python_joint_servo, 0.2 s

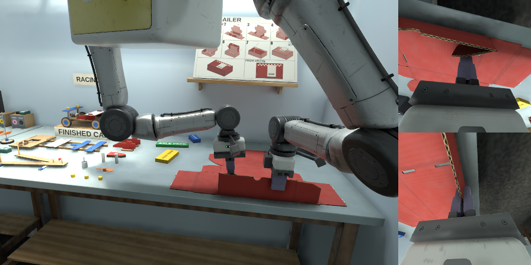R joints -2 42 -41 116 28 -82 -73, 289 -241 55, 4 2 -100, -86 -51 -4, 2. L joints 0 -4 -52 98 3 -93 83, 257 -100 65, 0 -16 -99, -50 85 -14, 0. Torso joints 521. Base. Camera -369 -450 395, 76 59 -28, 62 -78 4
right.servo_j([-0.032, 0.731, -0.719, 2.022, 0.487, -1.440, -1.277])
right.gripper.move(0.002)
left.servo_j([-0.002, -0.062, -0.914, 1.711, 0.061, -1.632, 1.445])
left.gripper.move(0.000)
torso.move(0.521)
base.move(0.000, 0.000, 0.000)

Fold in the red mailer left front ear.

right.servo_j([-0.032, 0.729, -0.719, 2.020, 0.489, -1.444, -1.274])
right.gripper.move(0.000)
left.servo_j([-0.006, 0.053, -0.860, 1.847, 0.120, -1.590, 1.408])
